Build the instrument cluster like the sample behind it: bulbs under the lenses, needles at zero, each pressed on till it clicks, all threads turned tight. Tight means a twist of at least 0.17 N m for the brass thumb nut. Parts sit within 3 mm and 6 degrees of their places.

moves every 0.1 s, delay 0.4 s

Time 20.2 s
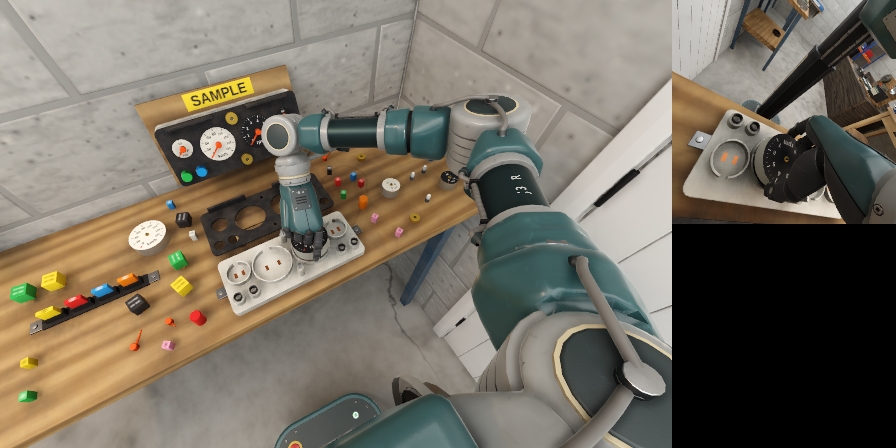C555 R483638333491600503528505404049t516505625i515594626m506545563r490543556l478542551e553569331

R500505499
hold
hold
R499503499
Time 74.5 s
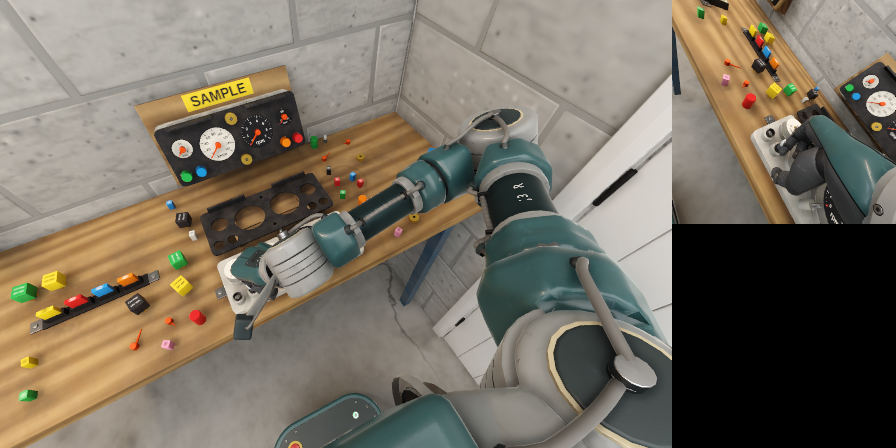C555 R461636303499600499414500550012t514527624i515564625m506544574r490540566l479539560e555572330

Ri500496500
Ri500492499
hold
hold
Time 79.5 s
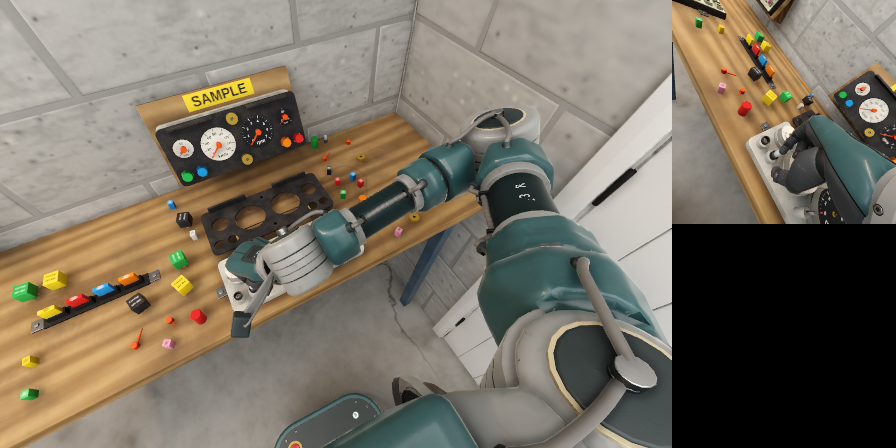C555 R459634304496600502413496550011t515528625i515565626m507544575r490540566l479539559e556573331

R526487523i500499499
R533491530500501500500
R536494534500502499500i500499499e549481479
R538496535e544480476
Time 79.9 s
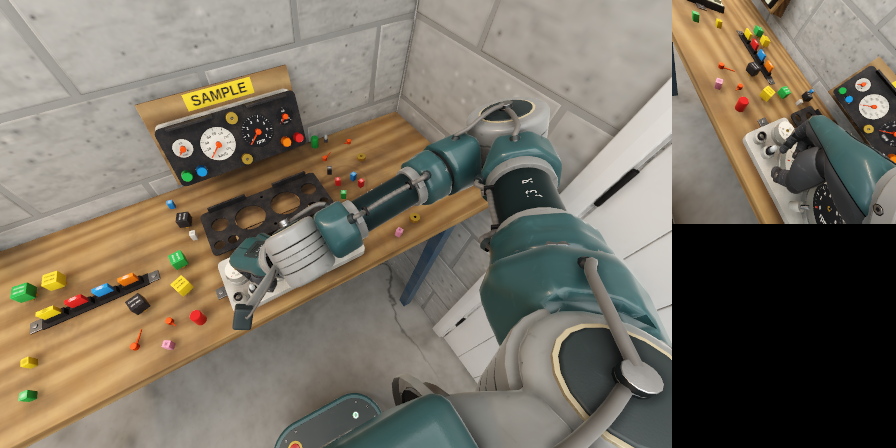C555 R464632307499600500414499551012t515528625i515567626m507544575r490540566l479539559e561568329

R537497535500501500500
R538498536500501500500
R538500535500501500500
R538500535500502500500
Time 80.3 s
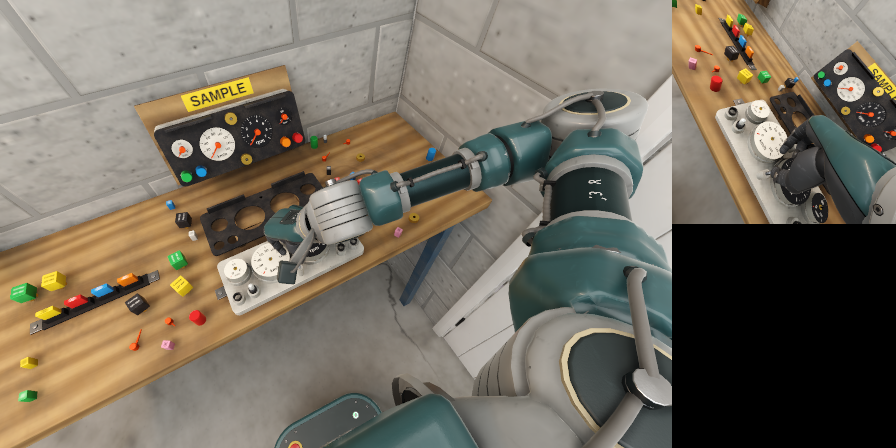C555 R479629322499600500415499552011t515528625i515565625m507544575r490540566l479539559e581560320

R538500535
R538500536500501500500
R538500536
R538500535500501500500
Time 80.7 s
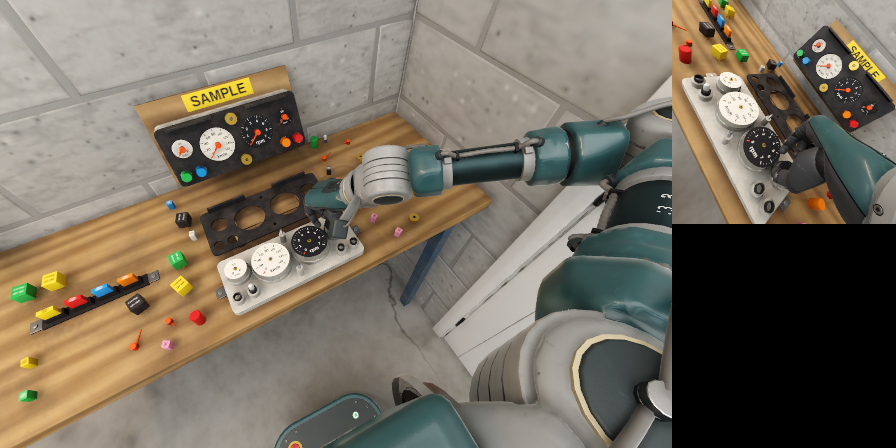C555 R497628341499600500416499554011t515528625i515565625m507544575r490540566l479539559e595557309

R537501535
R537502535501501500500
R538503535
R538505535500501499500
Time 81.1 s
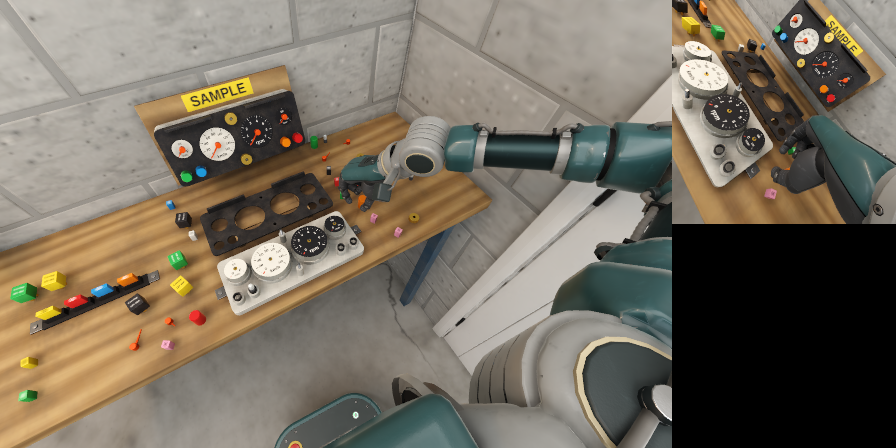C555 R512629355498600500417499556011t515528625i515565625m507544575r490540566l479539559e601556301

R537507535500501499500e496499507
R536510534501501500500e493500509
R535511533501501500500
R529514527
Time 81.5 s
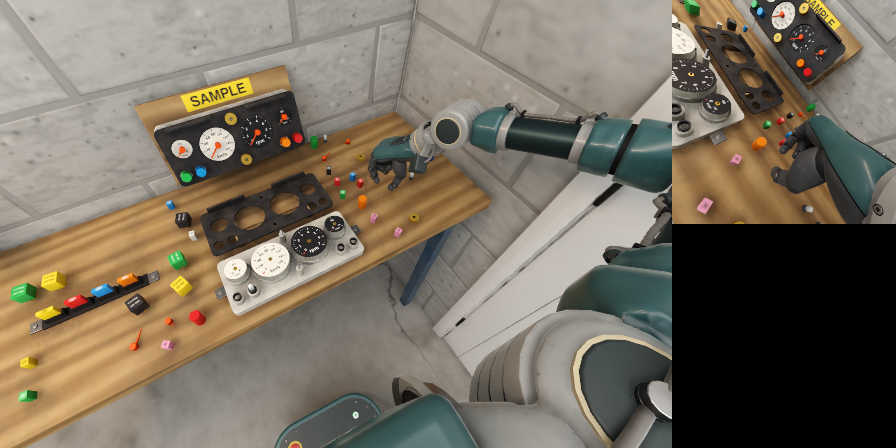C555 R529630372498600500418499557011t515528625i515565625m507544575r490540566l479539559e602557300

R522514521
R513511511501501500500
R505507504
R501503499
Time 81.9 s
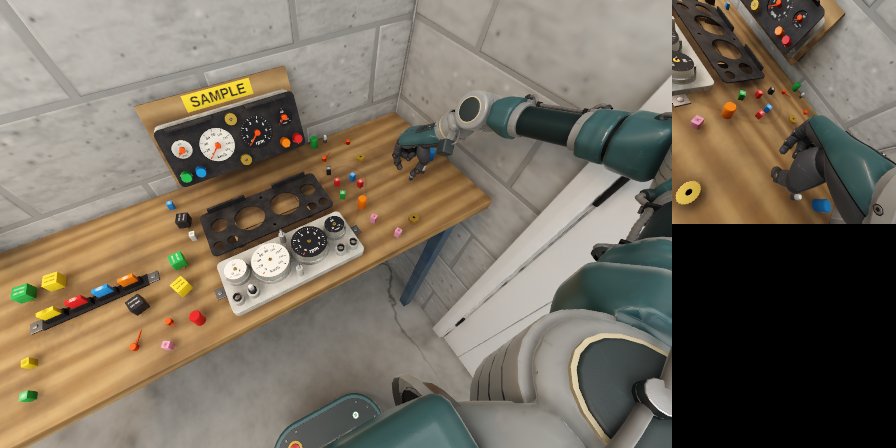C555 R544636386498600500419499558011t515528625i515565625m507544575r490540566l479539559e598558304

hold
hold
hold
hold
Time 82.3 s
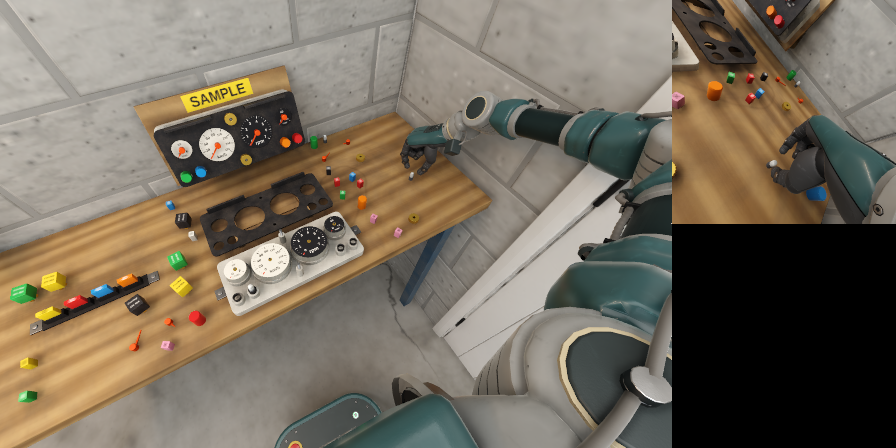C555 R548640390498600501419498559011t515528625i515565625m507544575r490540566l479539559e597560306

hold
R499498498
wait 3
R499501499500499499500
R500504499
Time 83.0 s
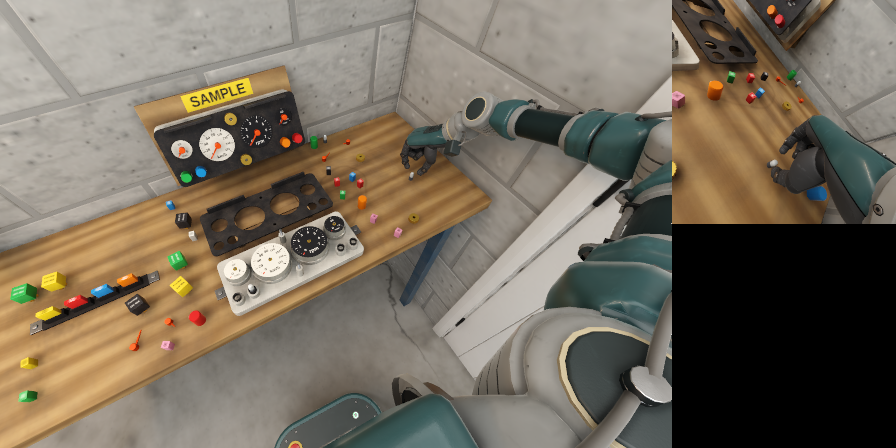C555 R548640390498600501419498559011t515528625i515565625m507544575r490540566l479539559e597559306

R499508499
R499511499500500499500
R499509499
R499506499
hold
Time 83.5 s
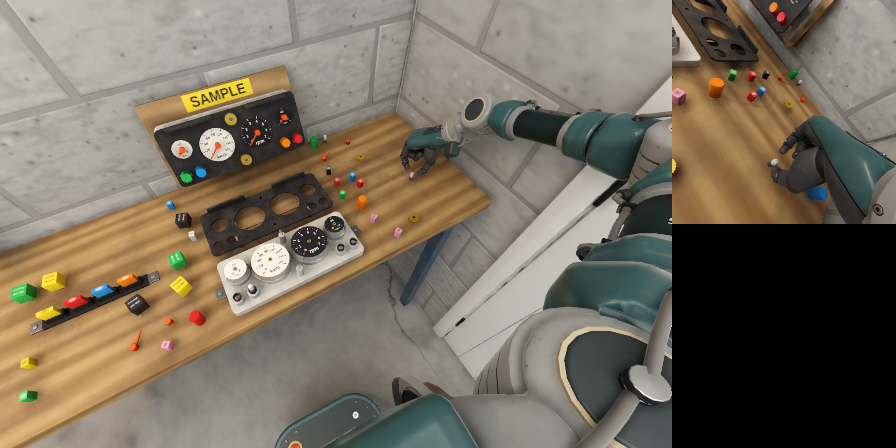C555 R548643390499600500419499558011t515528625i515565625m507544575r490540566l479539559e596560307

hold
hold
R500499498t500505500i500496500
hold
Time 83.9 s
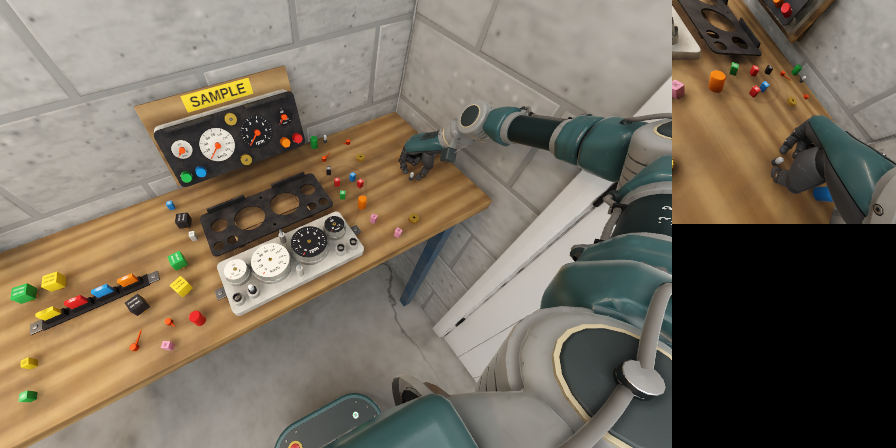C555 R548645390500600500419500558011t515528625i515565625m507544575r490540566l479539559e595561308

Rt500505500i500496500
Rt500505500i500496500
Rt500505500i500496500
Rt500505500i501496500
Rt500502500i500498500
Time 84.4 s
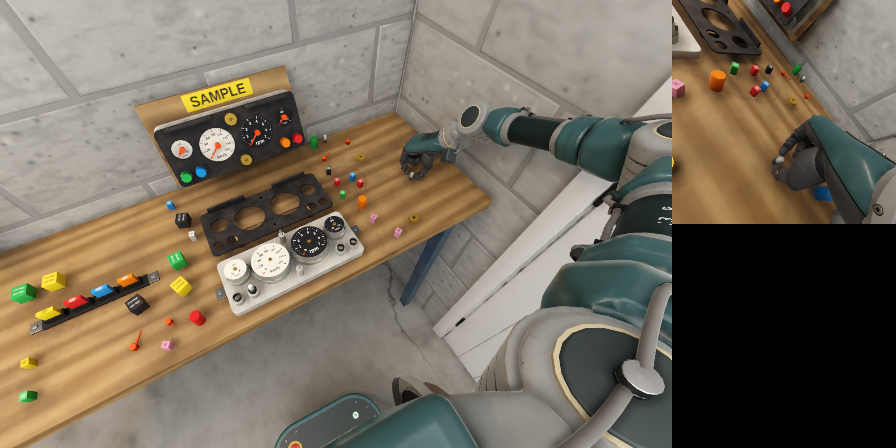C555 R548645390500600500419500558005t515533625i516561625m507544575r490540566l479539559e595561308

Rt500505498i501496498m500499499
Rt500509497i501491497m500500497r500501498l500500498
Rt501511496i502489496m500500497r500500497
R498497498m500500497r500500497l501500497
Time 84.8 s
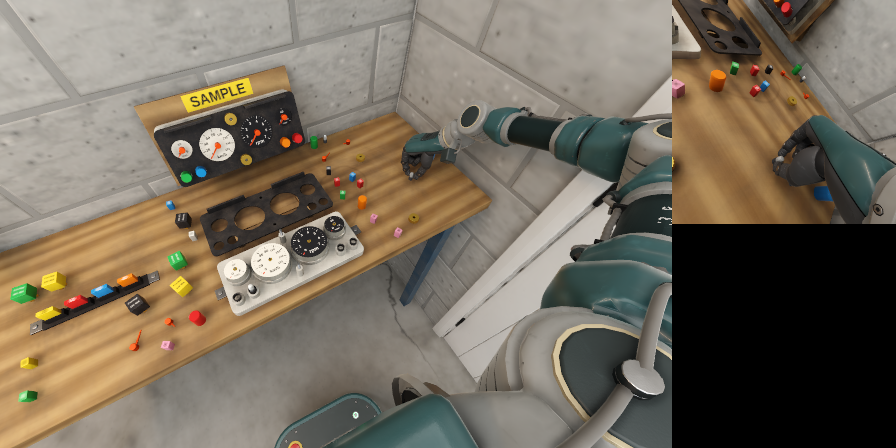C555 R548645390500600500419500558000t515537625i516559626m507544575r490540566l479539559e595561308

R497492497t501511496i502489496m500500497r500500497
R494485491m500500497r500500497l501501498
R488477484500499500500m500500497r500500497l500500498
R480472475
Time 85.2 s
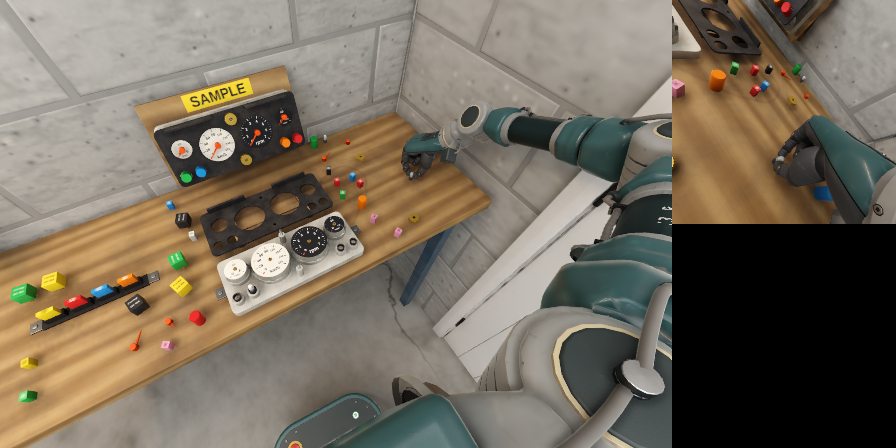C555 R548645390500600500419500558000t515538624i516558625m507544571r490540563l479539557e595561308

R473472466500499500500m500500497r500501497l500500498
R468478460500498500500
R465486458500498500500m500500497r500501498l500501498
R464492457500498500500
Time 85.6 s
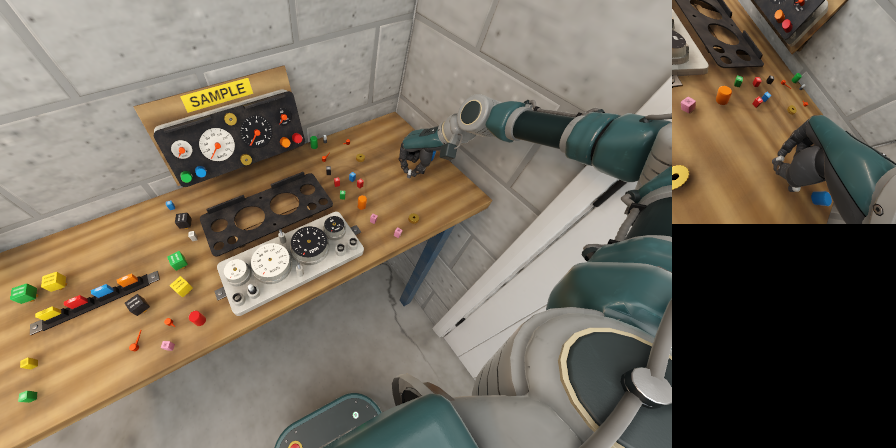C555 R543636384500600501418500558000t515538624i516558625m507544568r490540560l479540554e599558303

R464496457t502511496m500501498r499501499
R464499456499498501500
R464500456m500501499r500501499l500501499
R464502456500498500500e497499506
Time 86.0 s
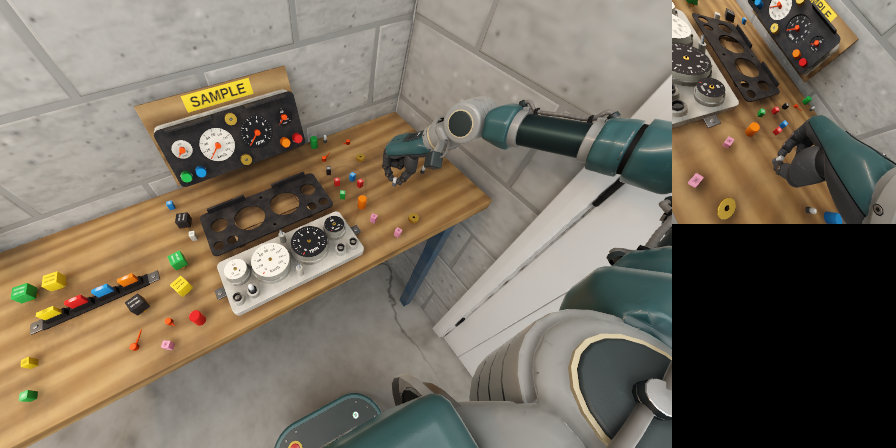C555 R528629366500600501417499555000t515538624i516558625m507544565r490541557l478541552e604556297

R464504456500498500500e493500511
R466505459e491501513
R470507464500499500500
R478508473
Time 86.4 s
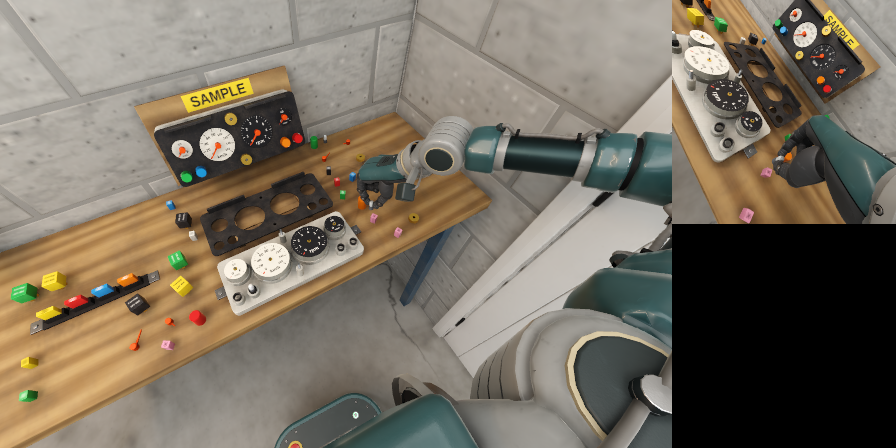C555 R513630348500600501415499553000t516538624i516558625m507545563r490542556l478542551e604557298

R487507484500499500500
R494505492
hold
R499500498
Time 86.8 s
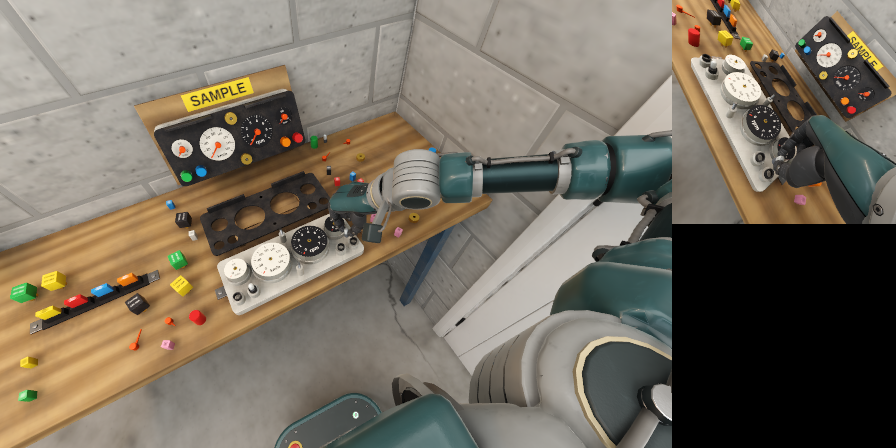C555 R501632332500600501414499551000t516538624i516558625m507546563r490542556l478542551e599557304

hold
hold
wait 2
R500500499
hold
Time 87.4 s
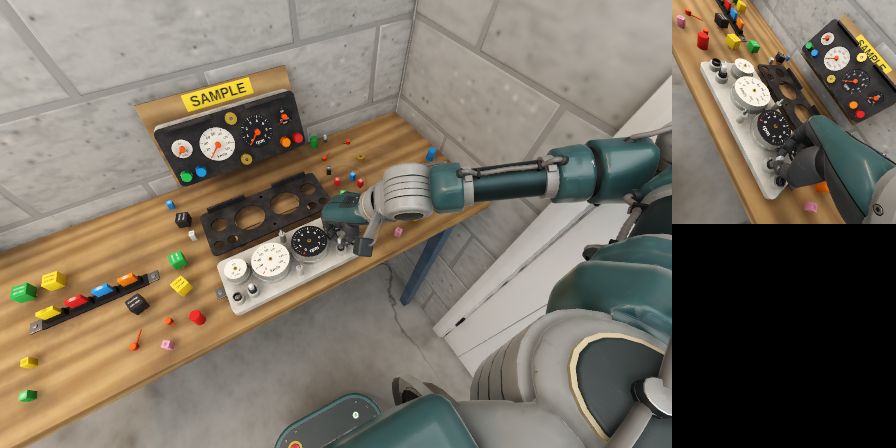C555 R499634331499600500414499550000t516538624i516558625m507546563r490542556l478542551e598558305

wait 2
R500502499
R500504499
R500506498
R500507498
R500506499500500501500
R500504499
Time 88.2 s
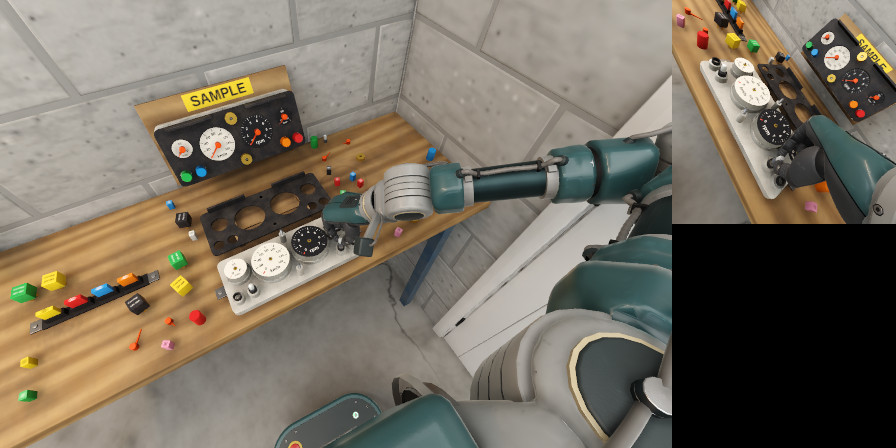C555 R500635331499600500414499550000t516538624i516558625m507546563r490542556l478542551e598558305

R500502498500500500500
hold
hold
R499500499
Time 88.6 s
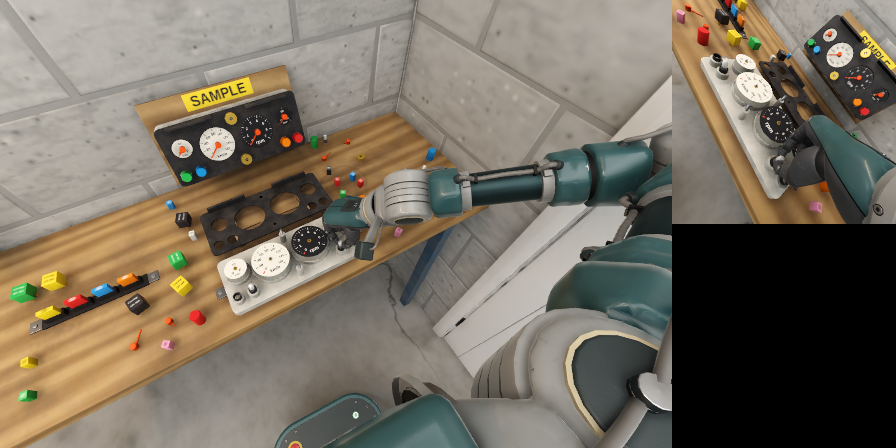C555 R500637331499600500414499550000t516538624i516558625m507546563r490542556l478542551e598559305

Rt501508498i501492498r500501500
Rt500503499i500497499
Rt500499500i500501500r500499500
Rt500499500r500499500
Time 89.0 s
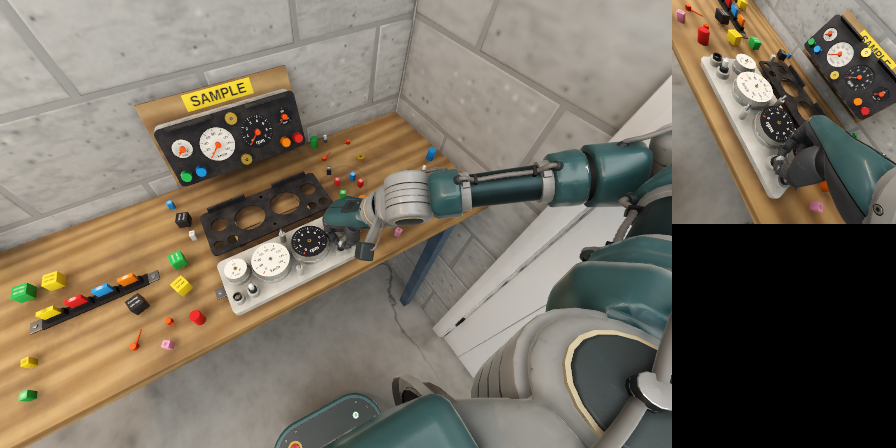C555 R500637331499600500414499550000t516538624i516557625m507546563r490542556l478542551e598559305

Rt500499500i500502500
Rt500498500i500502500
Rt500493500i499506500m500500502r500500501l500499501
Ri499505500m500501504r500498503
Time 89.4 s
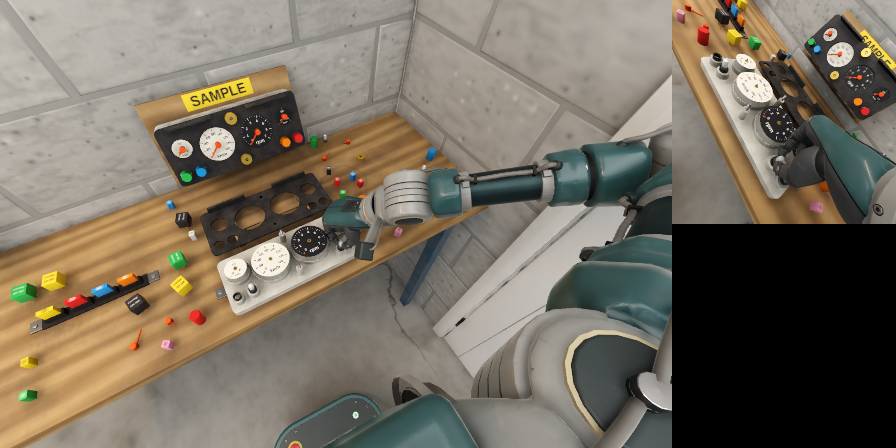C555 R500637331499600500414499550001t515536624i516559625m507545563r490542556l478542551e598559306

Rm500499505r500499506l501498505
Rm499498507l501499504
Rr500500503l501498503
Rm500499504r500500502l501499503
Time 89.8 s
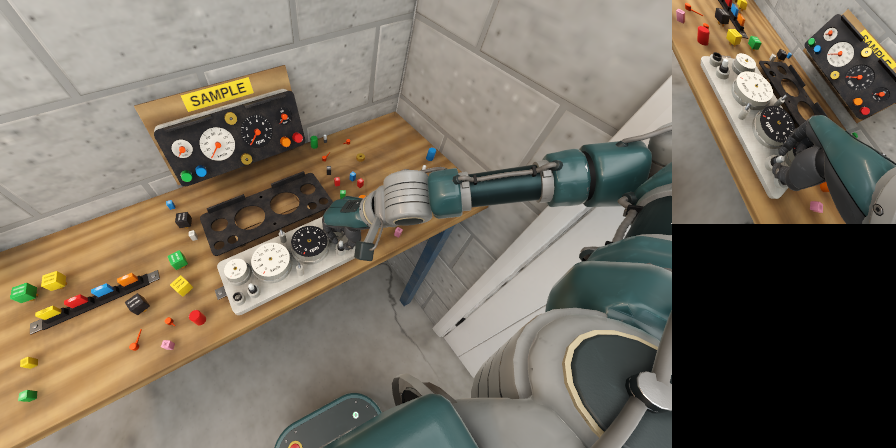C555 R500637331499600500414499550009t515530624i515564625m507546565r491541558l478541552e598559305

Rm500500502r500500502
Rm500500502l500500502
Rr499500502
Rl500500501
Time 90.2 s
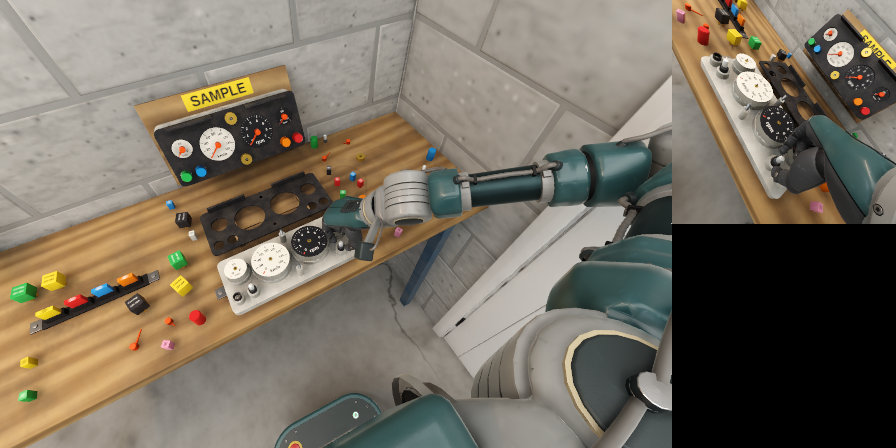C555 R500637331499600500414499550010t515529624i515565625m506543573r491540564l479538558e598559305

R500494498
R501489497r500500501l500501501
R504487495
R507489494
R508494493
R506499495
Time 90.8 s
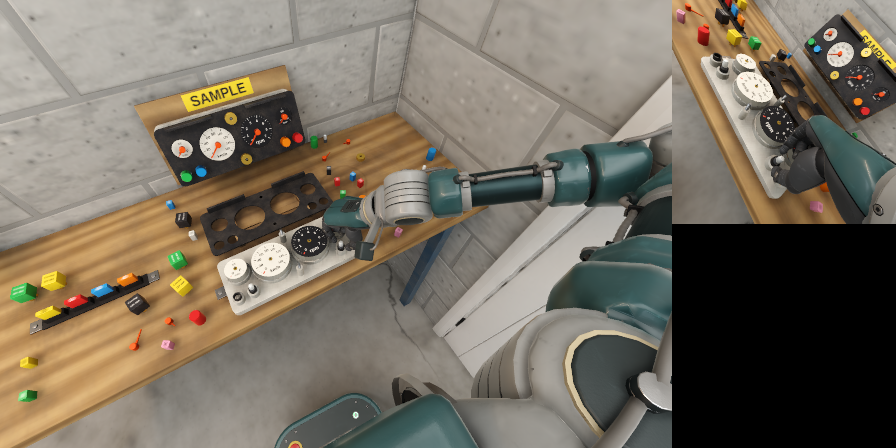C555 R500635330499600500414499550010t515529624i515565625m506543574r490540566l479539559e599558304

R502502497
R500503498
R500505499
R501507499
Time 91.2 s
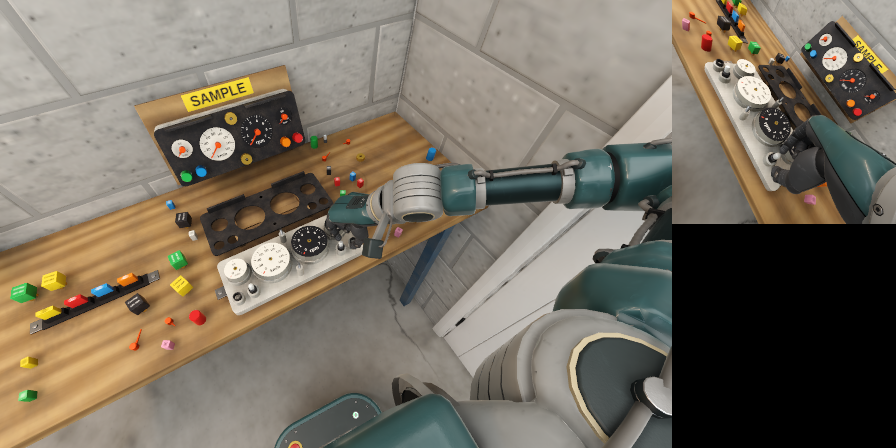C555 R503632329499600500414499550010t515529624i515565625m506543574r490540566l479539560e602557301

R503510498
R505513498
R506516499
R506517499
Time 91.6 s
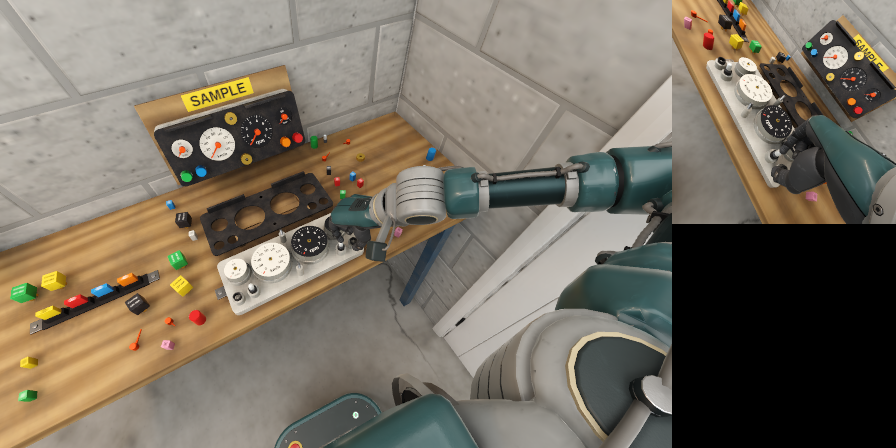C555 R503633329498600501414498550010t515529624i515565625m506543574r490540566l479539560e602558301

R505517499i500503502
hold
hold
Ri499503502
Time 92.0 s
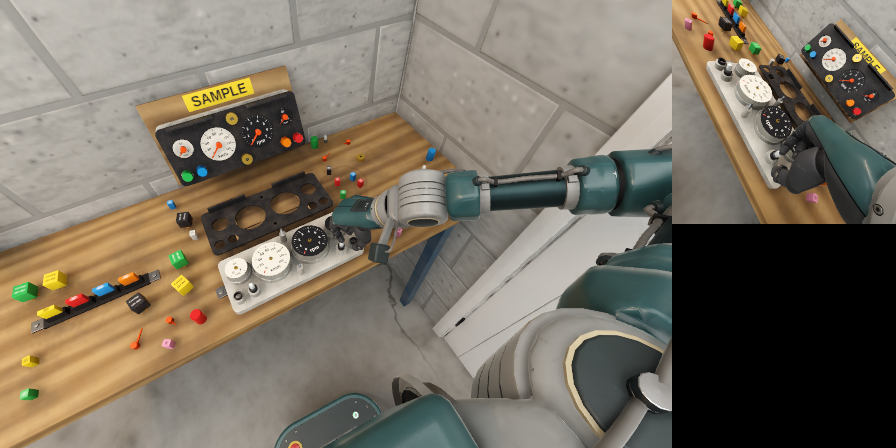C555 R503634330496600502413495550010t515529624i515564624m506543574r490540566l479539560e603558301

R505516498t500499500
R504513498i499504502
R503509499
R503503503498502496500
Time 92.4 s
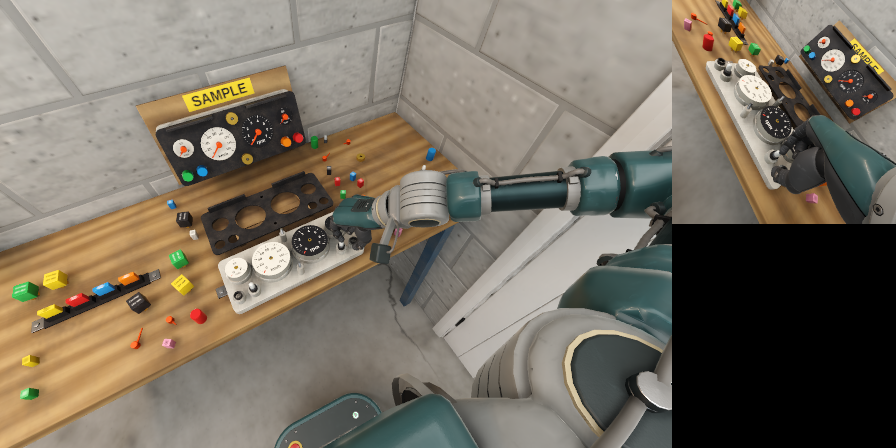C555 R503634330495600503413495550010t515529624i515564625m506543574r490540566l479539560e603558300

R505494508498502497500
R512488517499504498500i500498500
R520487525500506499500i500498499
R527490532500508500500i500498499
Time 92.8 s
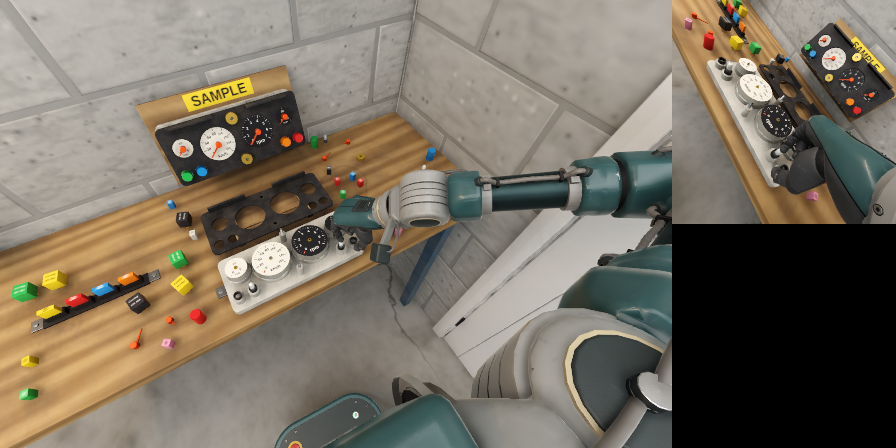C555 R504634329497600501414497551013t515528624i515569627m506543574r490540566l479539560e603558300

R530493538500509500500i500498499
R532496540500509500500
R532498540500509500500
R532499540500510500500
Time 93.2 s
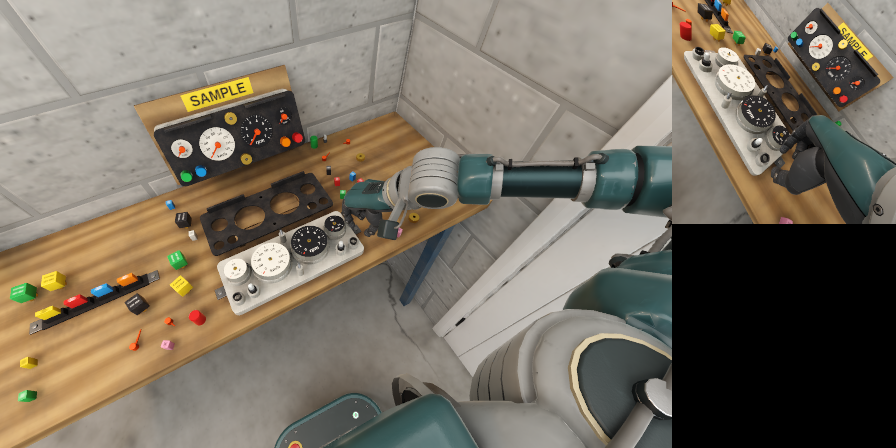C555 R513629340499600500419499558012t515528624i515566626m506543574r490540566l479539560e606556295

R532500540501510499500
R532500539501509499500
R532501539500509500500
R531502540500509500500
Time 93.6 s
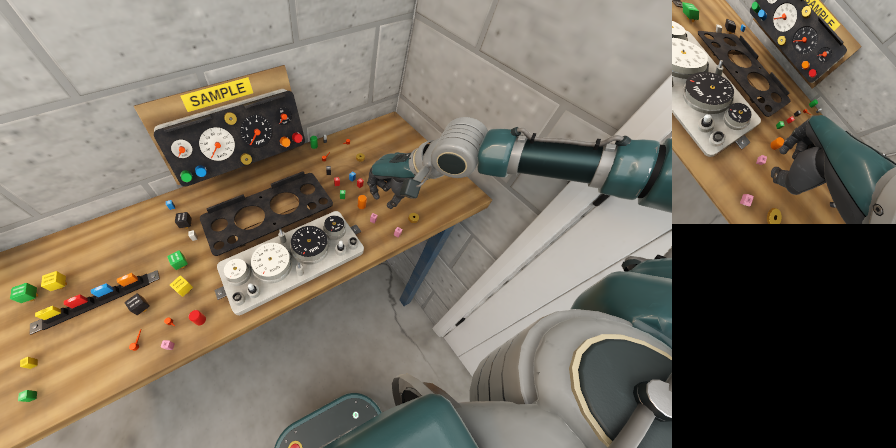C555 R527628359498600500428499569011t515528624i515565625m506543574r490540566l479539560e607556292

R531505539501509500500
R531510538501509499500e490499516
R530513536501509499500e487499519
R524515530501507500500e487502518
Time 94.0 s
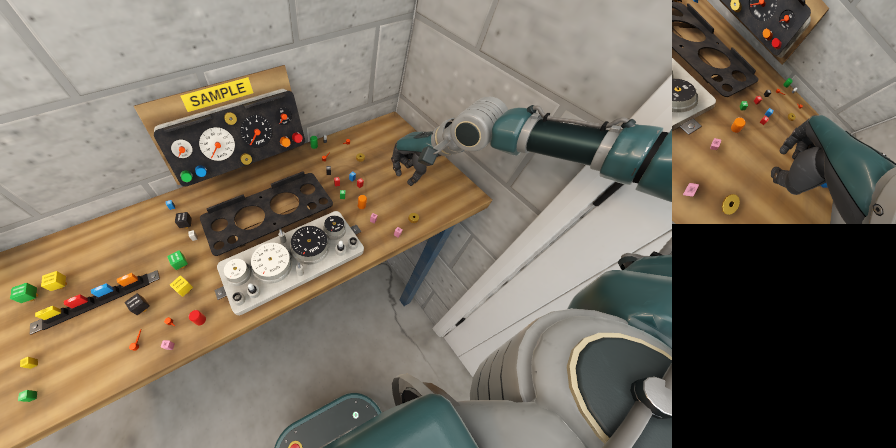C555 R541629377499600500438499578011t515528624i515565625m506543574r490540566l479539560e605556295

R518516522501506500500e488505515
R511512512
R504508504
R500504499
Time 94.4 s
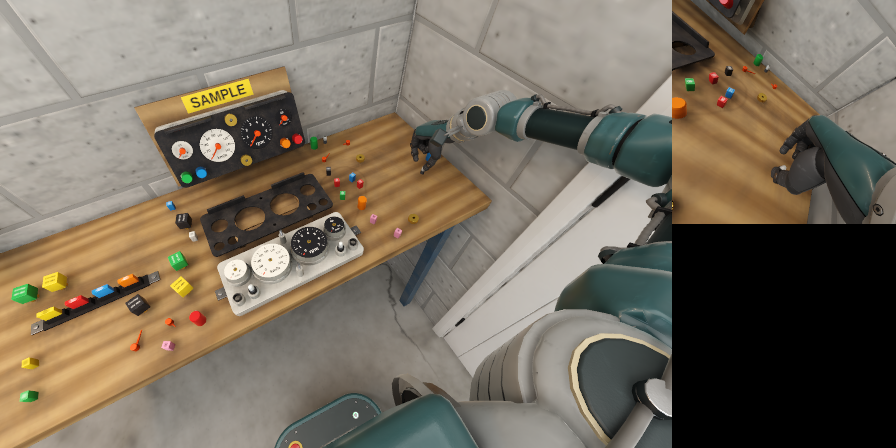C555 R553635393499600500448499585011t515528624i515565625m506543574r490540566l479539560e600557302

hold
R499499498
hold
R499500498
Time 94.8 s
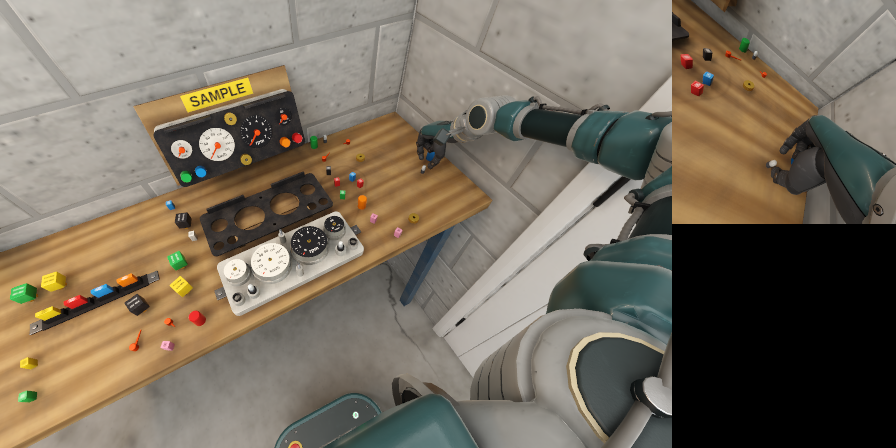C555 R557639397499600501451499587011t515528624i515565625m506543574r490540566l479539560e598558305

R499502498
R499504498500501499500
R499508498
R499510498
R499509498500500500500
R499506498
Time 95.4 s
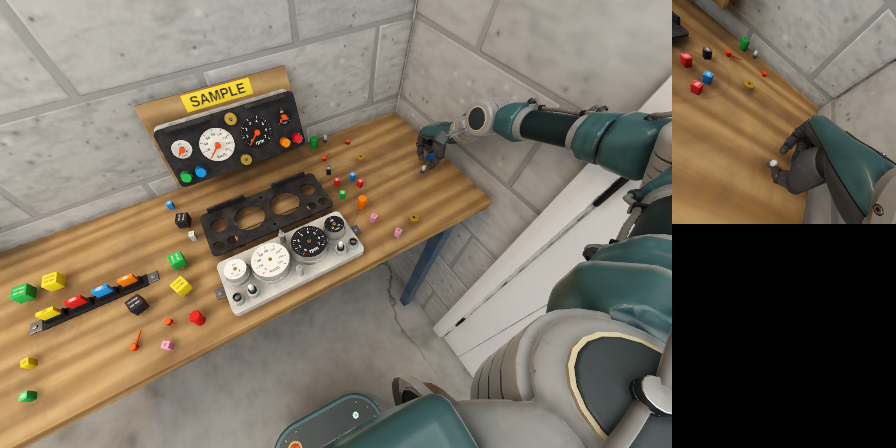C555 R557640397499600501451499587011t515528624i515565625m506543574r490540566l479539560e598558305

hold
hold
hold
hold
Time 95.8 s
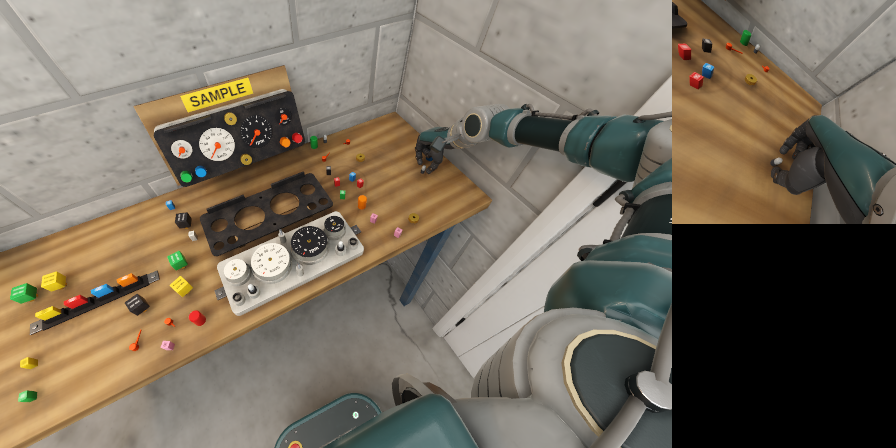C555 R557645396500600501451499587011t515528624i515565625m506543574r490540566l479539560e596559306

hold
R499498498
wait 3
Rt500504500i501495500
hold
Rt500504500i500495500
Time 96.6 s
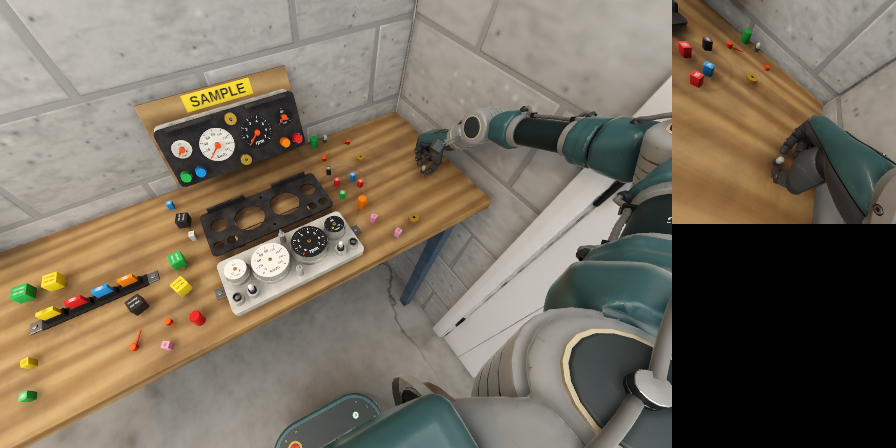C555 R557645396500600501451499587011t515528624i515565625m506543574r490540566l479539560e596559306

Rt500504500i500495500
Rt500504500i500495500
Rt500504500i501495500
Rt500504500i501496500
Rt500503499i501496499
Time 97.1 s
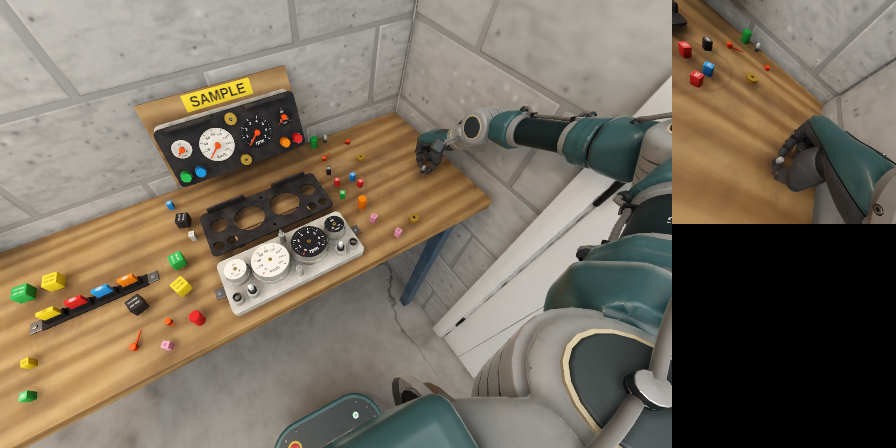C555 R557645396500600501451499587003t515533624i516559626m506543574r490540566l479539560e596559306

Rt500507497i501492496m500500498r500500498l500500498
Rt501511496i502488495m500500497r500500497l501500497
R499497497i501490496m500500497r500500497
R498493496m500500497r500500497l501501497
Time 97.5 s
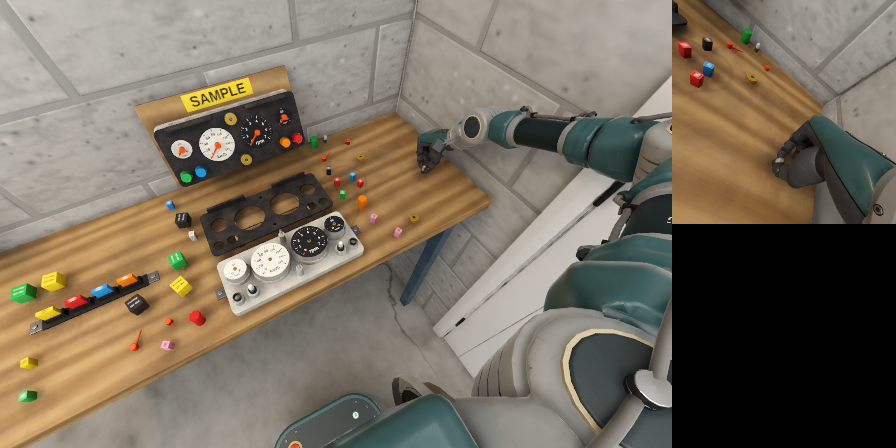C555 R557645397499600501451499587000t515535625i516556626m506543574r490540566l479539560e597559306

R494487493500499500500m500500497r500500497
R489480486500497500500m500500497r500500497l500500498
R483475478500495500500m500500497r500500497l500500498
R477474470500493500500
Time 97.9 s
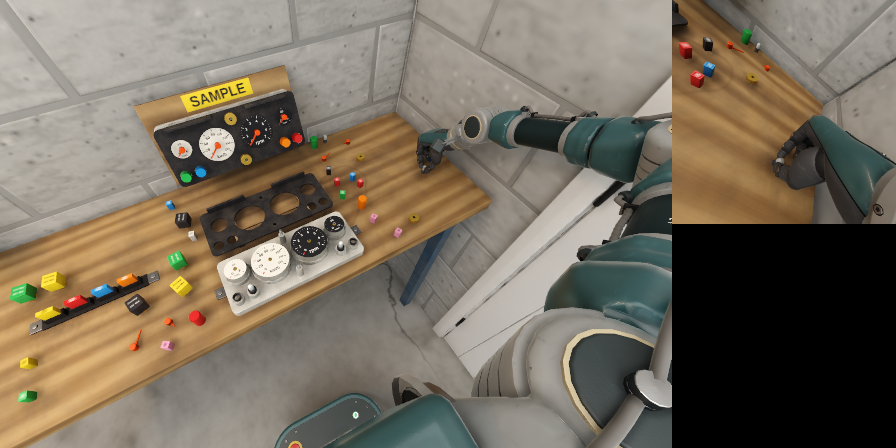C555 R556644396500600501451499587000t515535624i516555625m506544570r490540563l479540556e597559306

R472477465500492500500t502511497m500500497r500501497l500501498
R470483462499492500500
R468490461499491501500m500500497l500501498
R467495460500491501500
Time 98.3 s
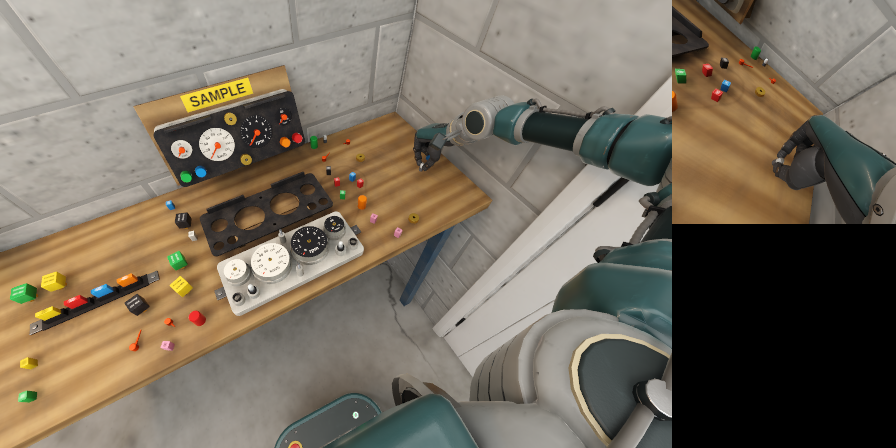C555 R550634388500600501445499584000t515535624i516555625m506544567r490540559l479540553e602556300

R468498459500491500500m500501498r500501499
R468499459499490500500
R468500459499490501500
R467501459500491501500r500502499
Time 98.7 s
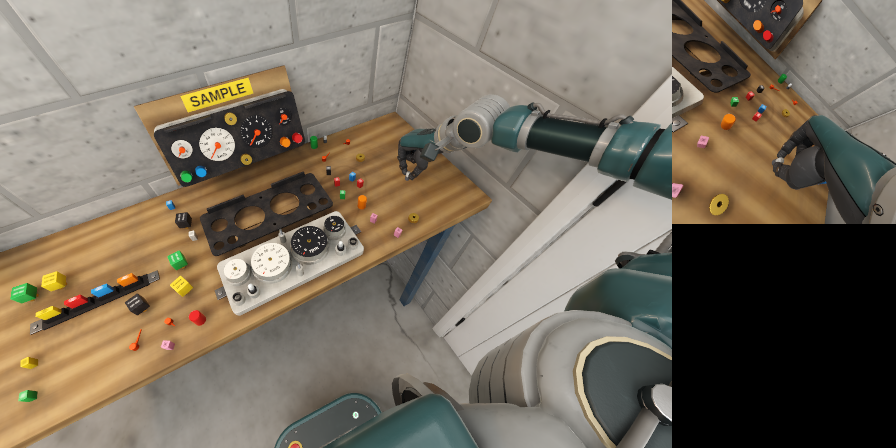C555 R537629371499600501435499576000t515536624i516555625m507544564r490541557l478541551e606556294

R467502460500491500500
R468504460500491500500
R471507463499491500500
R475508468499492501500
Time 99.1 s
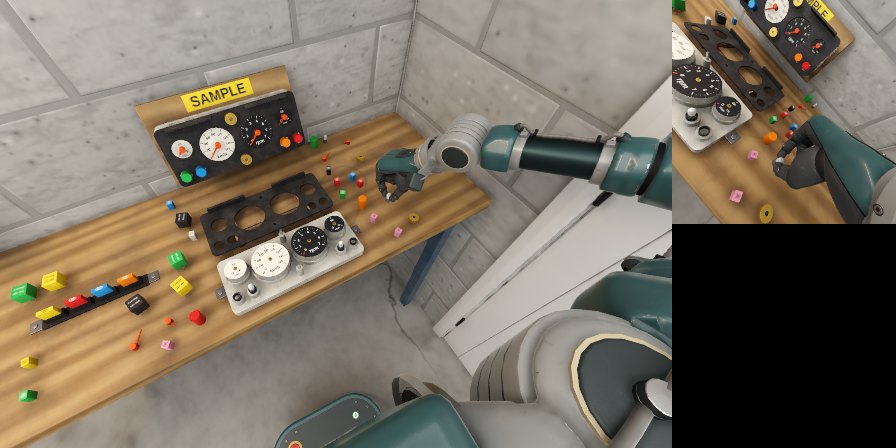C555 R523630354499600500425499566000t515536624i516555625m507545563r490542556l478541551e607556293

R481507476500495501500e495500509
R489506486500497500500e496499507
R495504493e498499504
hold
